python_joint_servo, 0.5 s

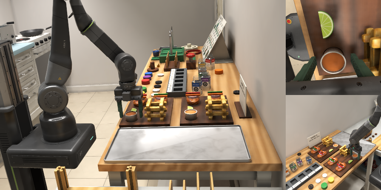R joints -27 23 119 0 38 -63, 359 78 40, 0 0 -100, 100 0 0, 75. Torso joints 441. Base. Camera 698 -1141 580, -21 92 -34, 98 19 -9
arm.servo_j([-0.468, 0.393, 2.083, -0.002, 0.668, -1.102])
arm.gripper.move(0.075)
torso.move(0.441)
base.move(0.000, 0.000, 0.000)

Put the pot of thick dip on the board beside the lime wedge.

arm.servo_j([-0.472, 0.309, 2.054, -0.002, 0.781, -1.098])
